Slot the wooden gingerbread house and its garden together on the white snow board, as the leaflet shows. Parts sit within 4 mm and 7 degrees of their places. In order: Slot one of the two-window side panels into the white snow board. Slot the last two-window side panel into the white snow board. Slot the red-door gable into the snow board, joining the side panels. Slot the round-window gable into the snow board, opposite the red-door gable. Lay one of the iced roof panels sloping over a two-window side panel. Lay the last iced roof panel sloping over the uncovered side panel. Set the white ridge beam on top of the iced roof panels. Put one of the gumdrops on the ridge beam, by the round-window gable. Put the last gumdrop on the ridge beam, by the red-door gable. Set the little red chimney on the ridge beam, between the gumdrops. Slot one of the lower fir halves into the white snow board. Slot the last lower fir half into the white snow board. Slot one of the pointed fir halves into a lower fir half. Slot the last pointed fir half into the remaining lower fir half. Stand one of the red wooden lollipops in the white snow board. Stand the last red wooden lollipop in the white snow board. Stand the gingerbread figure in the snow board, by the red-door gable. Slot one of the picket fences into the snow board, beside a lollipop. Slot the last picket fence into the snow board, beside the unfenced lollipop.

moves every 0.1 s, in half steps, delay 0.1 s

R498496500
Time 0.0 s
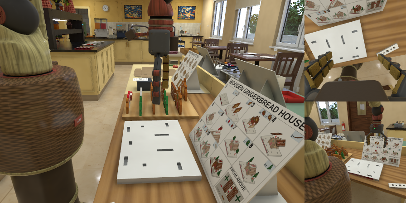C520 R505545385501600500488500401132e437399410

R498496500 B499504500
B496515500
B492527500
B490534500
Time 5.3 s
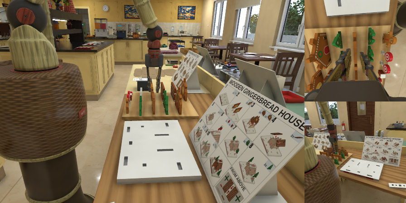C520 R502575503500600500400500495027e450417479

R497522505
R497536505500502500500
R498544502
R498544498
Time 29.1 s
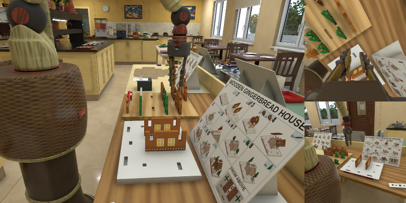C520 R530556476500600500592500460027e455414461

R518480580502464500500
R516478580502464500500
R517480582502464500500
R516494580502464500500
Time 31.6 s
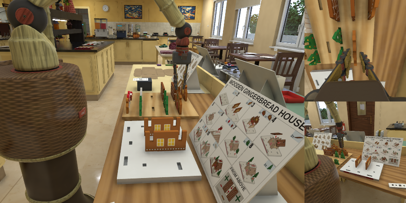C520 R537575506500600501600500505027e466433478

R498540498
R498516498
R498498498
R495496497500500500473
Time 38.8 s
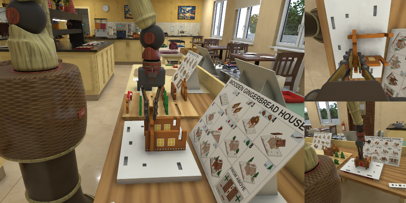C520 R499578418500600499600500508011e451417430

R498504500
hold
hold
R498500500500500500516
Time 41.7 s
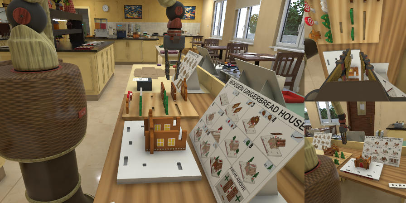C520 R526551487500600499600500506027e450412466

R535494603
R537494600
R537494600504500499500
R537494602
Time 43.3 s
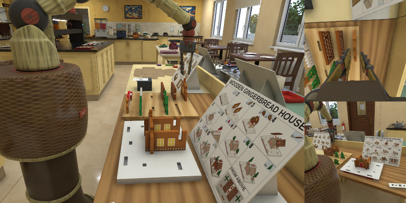C520 R552562557501600500600499505027e469453503

hold
hold
hold
hold
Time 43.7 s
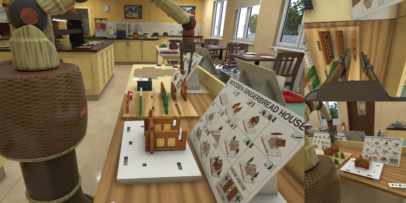C520 R552562557501600500600499505027e469453503

R497496495
hold
hold
hold
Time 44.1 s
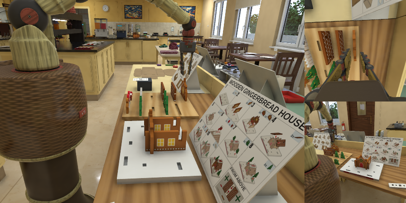C520 R552562557501600500600499505027e469453503

R496520499
R496546499
R495560497
R496558499502500500500
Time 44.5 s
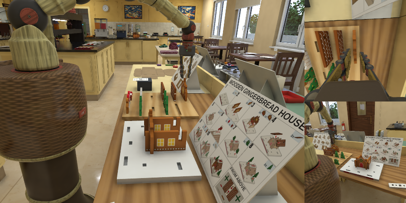C520 R552571557501600500600499505027e470458504

R496556499
R493550497
R495526497
R498504498
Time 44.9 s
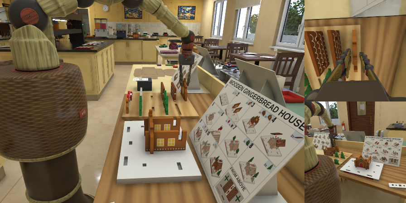C520 R552582557500600501600500505027e472465505

hold
R495496497500500500473
hold
hold
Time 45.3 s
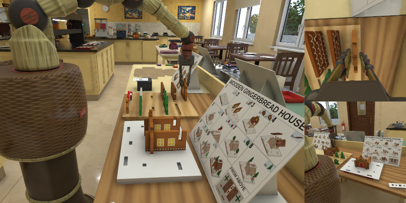C520 R552582557501600501600499505027e472465505

hold
hold
hold
hold
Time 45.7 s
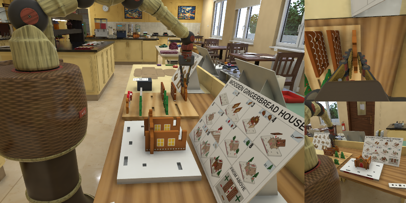C520 R552582557501600501600499505012e472465505

hold
hold
hold
hold
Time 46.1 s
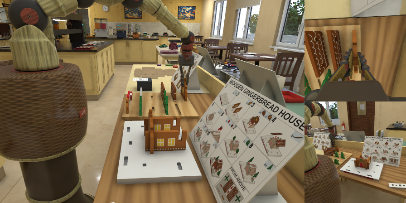C520 R552582557501600501600499505011e472465505

hold
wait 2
R495492497
hold
hold
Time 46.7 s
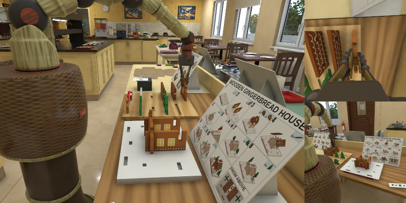C520 R552582557501600501600499505011e472464505

hold
R497462497
R497428495
R494400481
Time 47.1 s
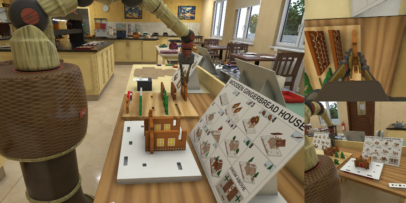C520 R552575557501600501600499505011e470459504

R487400462
R486414438
R483436418
R480458402
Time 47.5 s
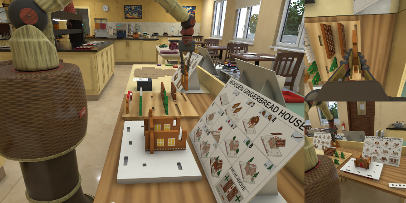C520 R549558544501600501600499505011e466441495

R479472396
R476480395
R476480395
R476482395498498500500
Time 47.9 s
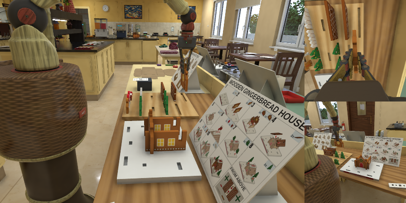C520 R545553522501600501600499505011e462428483

R476482393
R478482392
R478482394
R476482395
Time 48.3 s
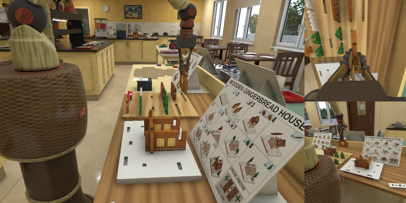C520 R540550499501600501600499506011e458419471

R476482395
R478480394
R478480394498498500500
R476482395
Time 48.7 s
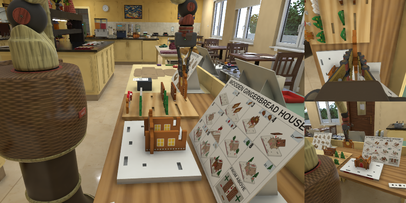C520 R536547475501600501600499506011e453412459

R476484395
R478482394
R478482394
R478482394
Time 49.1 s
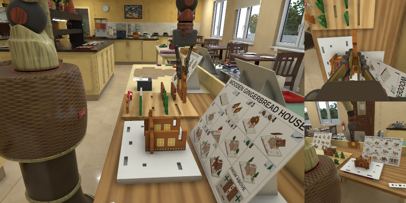C520 R531544452501600501600499507011e448408449

R478482394
R478482394500498500500
R477490399
R480514412
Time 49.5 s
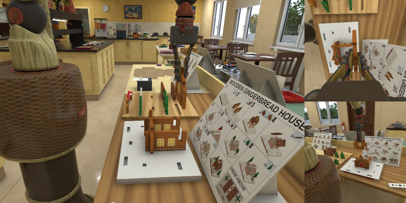C520 R527542430501600501600499507011e445406439

R487538431
R491556461
R496558484498500500500
R498540498
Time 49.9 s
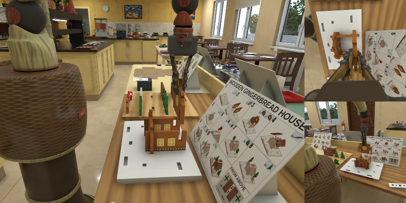C520 R525553419500600501600499507011e449411433

R497520503
R496504501
hold
hold
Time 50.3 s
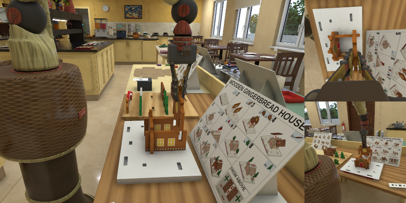C520 R525556420501600500600499508011e451412433

hold
hold
hold
R498498500
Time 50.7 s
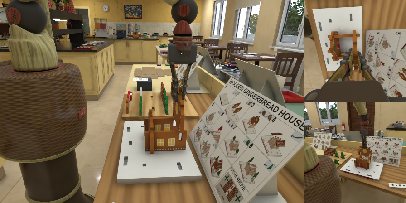C520 R525556420501600500600499507011e451412433

R498498502
hold
hold
hold
R498498498498500500500
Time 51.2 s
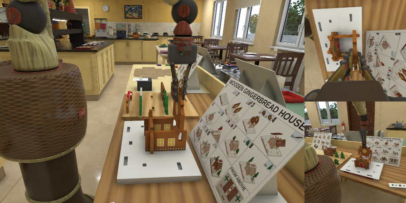C520 R525556420501600500600499508011e451413433

R500500500
R500504502498500500500
R498508500
R498516498
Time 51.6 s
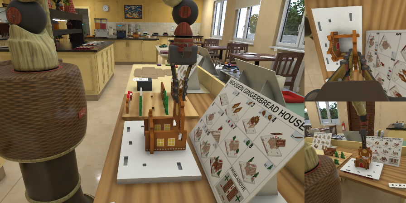C520 R525558420500600499600500508011e452414434

R498524498
R498534498
R498542498
R498546498
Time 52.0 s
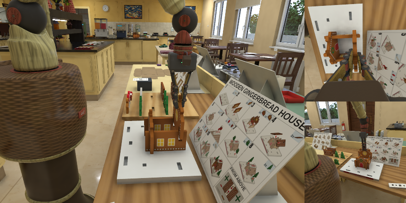C520 R525566420500600499600500508011e456418433

R498546498
R498544498
R498540498
R498522498
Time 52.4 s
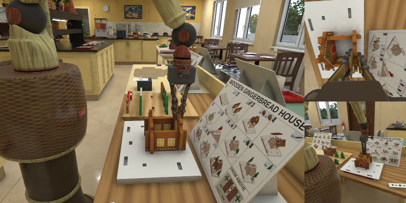C520 R525577420500600499600500508011e461425432

R498504500
R498500500
hold
hold
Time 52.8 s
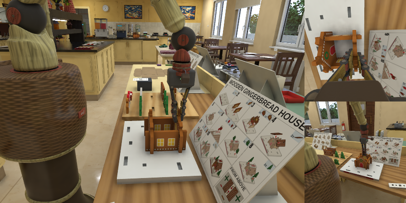C520 R525577420500600499600500508011e461425432

R498500498500500498500
R498500498500500498516
hold
hold
hold
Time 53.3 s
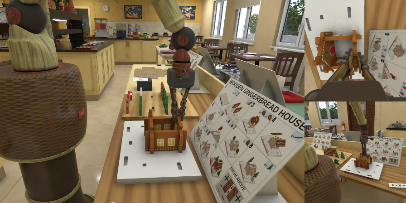C520 R525577420500600499600500508012e461425432

hold
hold
hold
hold
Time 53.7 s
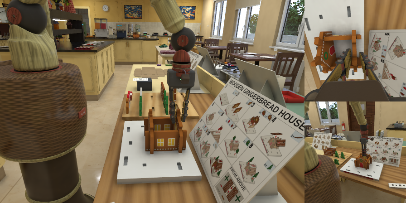C520 R525578420501600499600499508027e461425432

hold
R498464502
R497432507
R496412528
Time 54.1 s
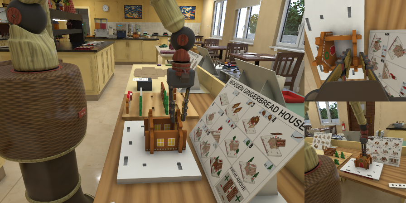C520 R526573421501600499600499508027e458420433

R491418553
R493442579500502500500
R493472598
R493492606
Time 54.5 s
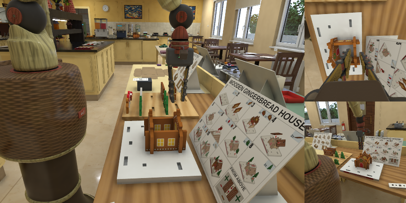C520 R524559434502600498600498507027e451413442

R491498607
R489500605
R489500605
R489500607
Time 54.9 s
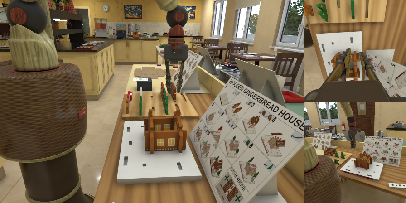C520 R523559457501600498600499507027e451412454

R491500607
R493500606
R491500607504502501500
R491500605
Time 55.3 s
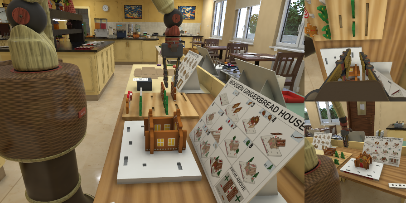C520 R522559481501600498600499507027e450414465

R491500605
R491500605
R491500607
R491500607
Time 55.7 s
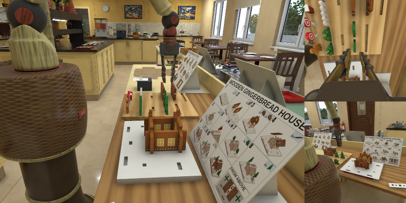C520 R520560505501600499600499506027e451417477

R491498605
R491500605
R491500605502502500500
R493500604
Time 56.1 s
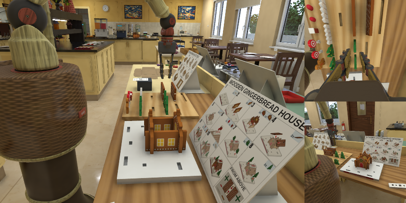C520 R519561529500600499600500506027e450422489

R492502602
R492518594
R491536580
R493554549
